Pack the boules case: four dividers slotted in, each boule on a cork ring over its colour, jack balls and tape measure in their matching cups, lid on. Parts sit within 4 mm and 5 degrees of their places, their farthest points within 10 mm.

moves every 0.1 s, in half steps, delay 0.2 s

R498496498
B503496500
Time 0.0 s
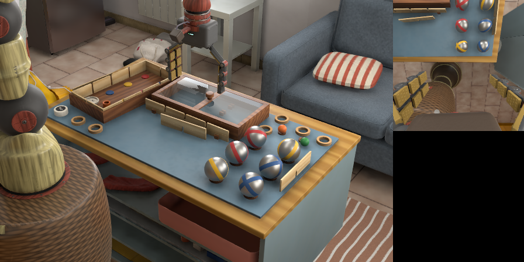C533 R496677575499600500582500442132e411559536

B511485500
B521473500
B527465500
B528464500
B522470500
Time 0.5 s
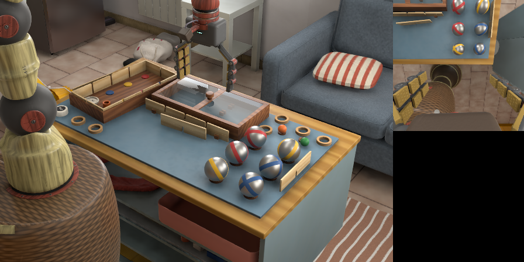C533 R504676575500600500582500443132e419559537

B513483500
hold
hold
hold
R508502501
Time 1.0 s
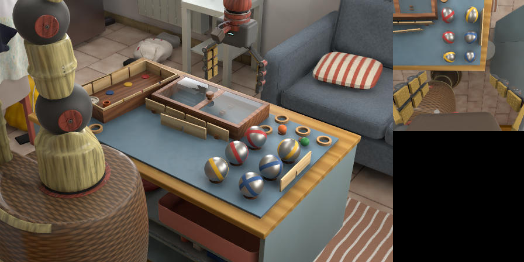C533 R518676575499600500582501442132e433559537

hold
hold
hold
hold
hold
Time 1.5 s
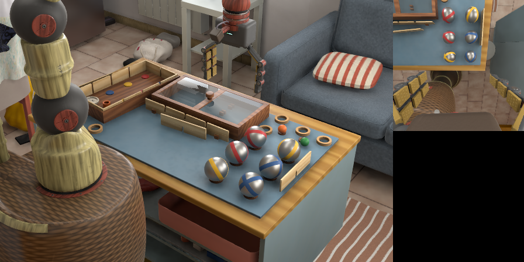C533 R519677576499600500582501443132e434559538

R496498503500502500460
R492510515500508500460
R487522531500516500460
R478534548500526500500
R472544563502534500500
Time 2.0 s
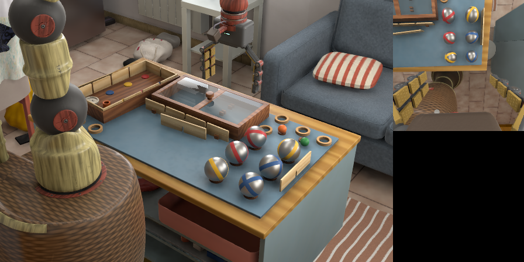C533 R517678578499600500579500439132e435559538

R467550570502536500460
R467550570502536500460
R469548570502538500460
R469550570502538500460
R469550570502538500460
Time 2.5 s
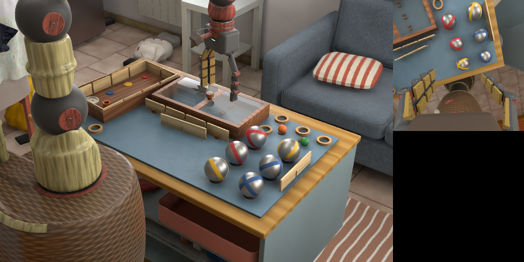C533 R510691595500600499556499417098e440562545

R469550570502538500460
R469550570504538499460
R469550570504538499460
R469548568502538500460
R469548568502538502460
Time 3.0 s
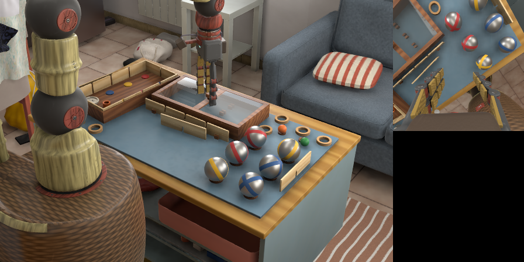C533 R503705615500600499524499403063e446567558

R471550570502538502462
R471550570502538500500
R471550570502538500500
R471548570504538499500
R471550568504538499500
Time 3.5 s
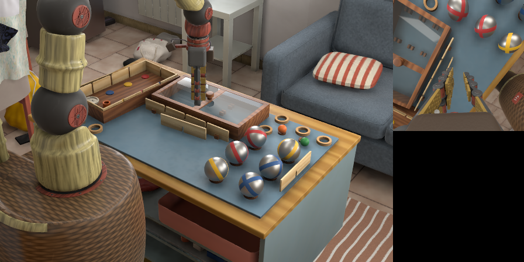C533 R495719634500600498488498401019e450575573

R471550568502538500500
R471550570502538502500
R473548567502536502500
R477546555502532500500
R482540539504526499500
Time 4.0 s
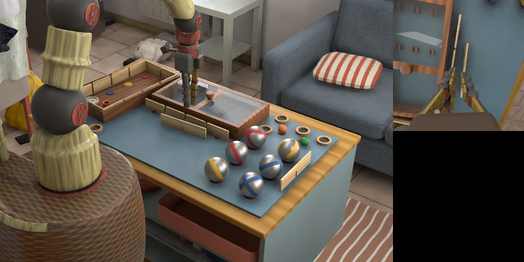C533 R487733653499600499455499411012e452585590

R491526520504518499500
R499514506502510500500
hold
hold
hold
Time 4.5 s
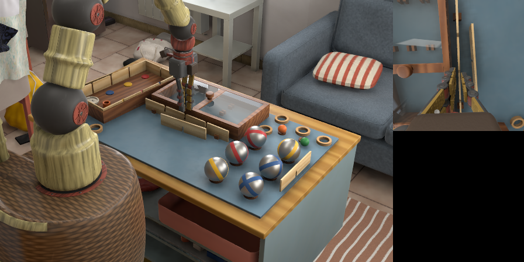C533 R484742661500600499440499420012e452593599

R500498498
hold
R499496496
R501494494
hold
hold
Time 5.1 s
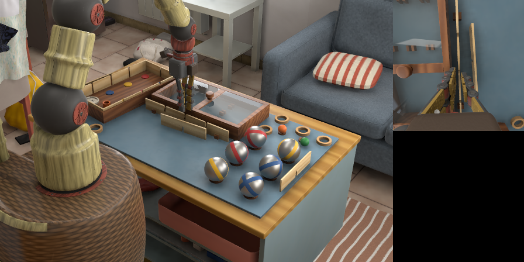C533 R484742661500600500440500420012e452593599

hold
R500500498
R501504496
R501506494
R503506493
R501508494
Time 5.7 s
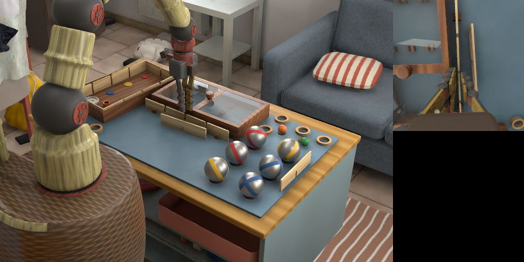C533 R484743660500600500440500420012e453594599

R501508494500502500500
R501508496
R501508496
R499508496
R500508498
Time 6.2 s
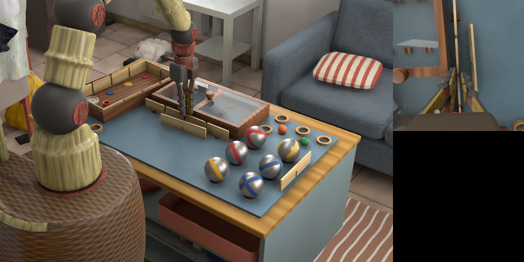C533 R484745659500600499439499421012e453595600

R500506498
hold
hold
hold
hold
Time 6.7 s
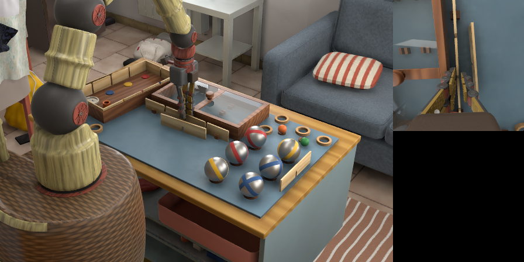C533 R484748659500600499439499421012e454597601

hold
R502494498
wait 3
R502498498502500500488
R501500496
hold
R500498498
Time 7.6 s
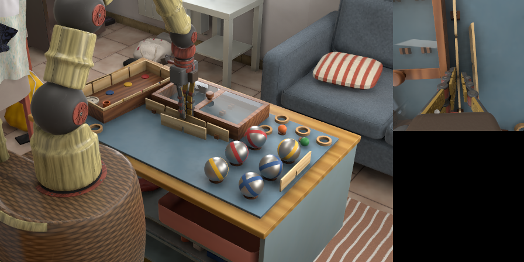C533 R484748659500600500439500421012e454596600

hold
hold
hold
hold
R500476498
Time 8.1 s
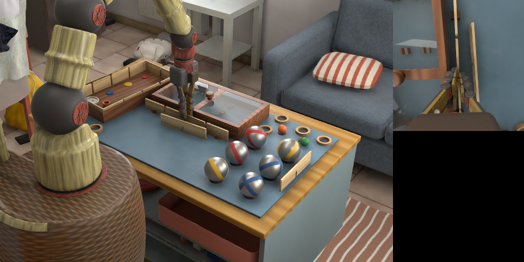C533 R484748659500600500439500421004e454596600

R500452498
R498424498500494500500
R494414501500486500500
R480420515500476500500
R466438530498468500500
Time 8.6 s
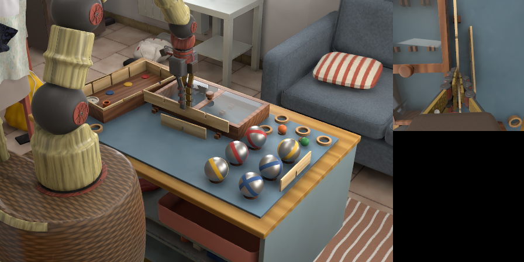C533 R484737660500600501442501419004e452591597

R454460542498464500500
R449472547500462500500
R445482548500460502500
R443486546500462502500
R443490546500462502500
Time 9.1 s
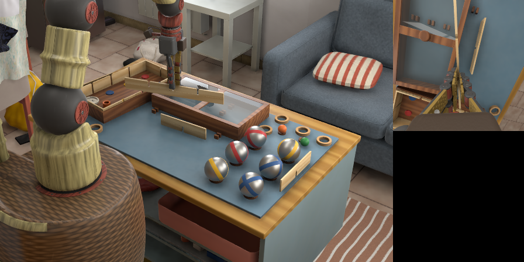C533 R473725670501600500470500405004e444586596

R443492550502462500500
R443496550502462500500
R443498548502462502500
R445496548500462502500
R445496548500464500500
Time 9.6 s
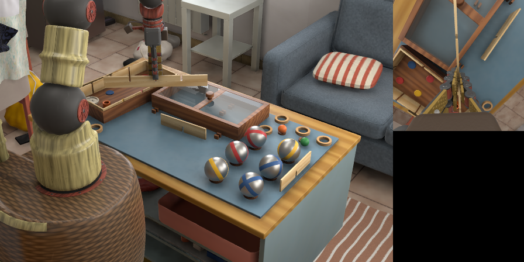C533 R458724684501600500505500400004e437589602

R443496550502464500500
R443496548502462502500
R445498548502462502500
R445502548500462502500
R445510546500462500500
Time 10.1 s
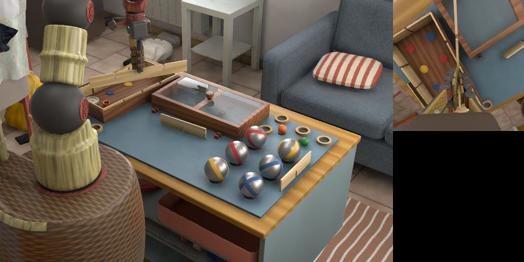C533 R443724698500600500540500408004e430595610

R448518543502464500500
R457526535502466500500
R471530523502472502500
R486524510502482502500
R498514500502490502500
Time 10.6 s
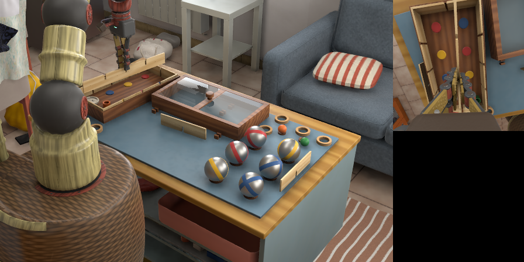C533 R430730710500600499568499426004e424604619

R501504496
hold
hold
R500496498500500498500
R504498499497500496500
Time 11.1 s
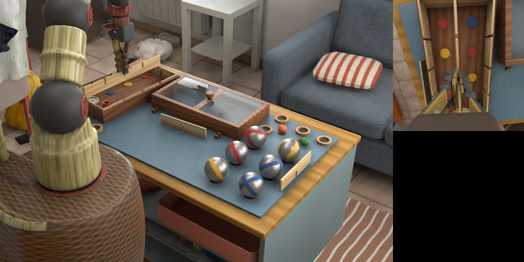C533 R429733711499600500572501431004e423607621

R506502499495500497500
R506504499
R504506497
R501508496
R499508496
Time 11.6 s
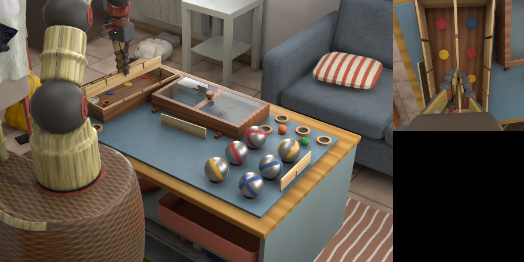C533 R429734711501600498572497431004e423609623

R499508496
R500506498
R502508498
R502508498
R499508496
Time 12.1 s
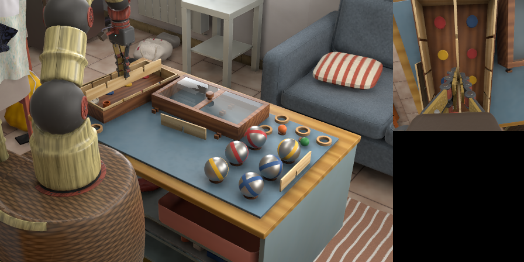C533 R429737711501600498573497431004e423611623

R499508496
R499508496
R501508496
R502508498
R502508498
